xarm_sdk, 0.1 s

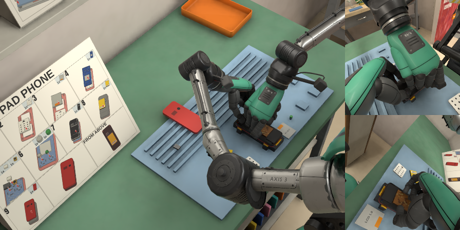R 353 15 34, 0 0 -100, 1 100 0, 18, tips 17 23 106, 17 68 108, 6 44 74, -10 40 66, -21 39 60. L 410 13 52, -42 11 -90, 26 97 0, 7, tips 17 -31 125, 16 -61 126, 6 -44 74, -10 -40 66, -22 -39 59. Base. Camera -29 835 1180, 41 -48 -78, -77 -64 -1
right.set_servo_cartesian([353.4, 15.1, 34.1, 179.7, 0.0, 179.5])
right.set_gripper_position(160)
right.move_thumb(17.0, 22.7, 106.5)
right.move_index(17.3, 67.8, 108.0)
right.move_middle(6.2, 43.7, 73.9)
right.move_ring(-10.0, 40.2, 66.1)
right.move_little(-21.0, 38.8, 59.5)
left.set_servo_cartesian([410.4, 13.1, 52.4, -179.9, -25.7, 164.8])
left.set_gripper_position(58)
left.move_thumb(16.7, -31.0, 124.5)
left.move_index(15.7, -61.2, 125.5)
left.move_middle(6.4, -43.9, 74.1)
left.move_ring(-9.6, -40.3, 65.9)
left.move_little(-21.6, -39.4, 59.1)
base.move(0.0, 0.0, 0.0)

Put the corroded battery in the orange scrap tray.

right.set_servo_cartesian([354.2, 14.4, 34.8, 179.7, -0.1, 179.5])
right.set_gripper_position(120)
right.move_thumb(17.0, 26.0, 105.8)
right.move_index(18.0, 64.9, 106.3)
right.move_middle(6.2, 43.7, 71.1)
right.move_ring(-10.0, 40.2, 63.2)
right.move_little(-21.0, 38.8, 56.5)
left.set_servo_cartesian([408.7, 13.5, 46.0, -180.0, -25.9, 164.7])
left.set_gripper_position(63)
left.move_thumb(12.6, -31.7, 124.5)
left.move_index(14.7, -64.2, 125.5)
left.move_middle(6.3, -43.8, 74.0)
left.move_ring(-9.7, -40.4, 66.0)
left.move_little(-21.5, -39.5, 59.1)
base.move(0.3, 0.0, 0.0)
